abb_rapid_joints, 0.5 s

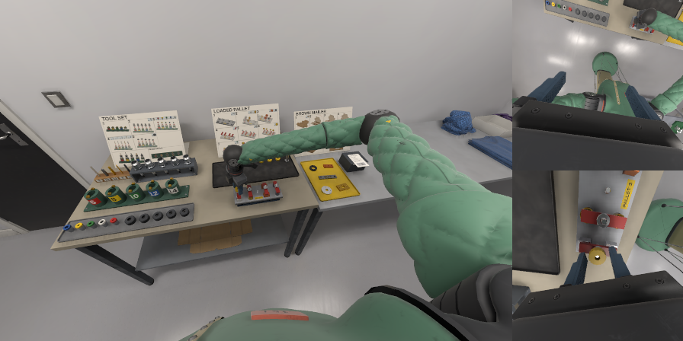R joints 81 31 -104 109 -104 75 -32, 665 -17 93, 0 0 -100, -92 -39 0, 41. L joints 161 53 -105 112 -34 113 -116, 420 263 870, 0 0 -100, 0 -100 0, 110. Torso joints 830. Base. Head -10 45. Camera 143 -11 741, 69 -12 -71, -17 -98 0
T_ROB_R: MoveAbsJ [80.9,30.7,-104.2,108.9,-104.4,74.7,-31.8], vmax, fine, tool0;
T_ROB_R: g_MoveTo 40.5;
T_ROB_L: MoveAbsJ [161.1,53.5,-105.4,111.8,-34.5,112.7,-115.6], vmax, fine, tool0;
T_ROB_L: g_MoveTo 110.0;
Set_torso [830.1];
Set_base [0.0,0.0,0.0];
Set_head [-10.0,44.9];

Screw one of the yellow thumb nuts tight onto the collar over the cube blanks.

T_ROB_R: MoveAbsJ [84.7,29.9,-108.7,109.1,-102.5,71.1,-94.5], vmax, fine, tool0;
Set_base [-0.1,0.0,0.0];
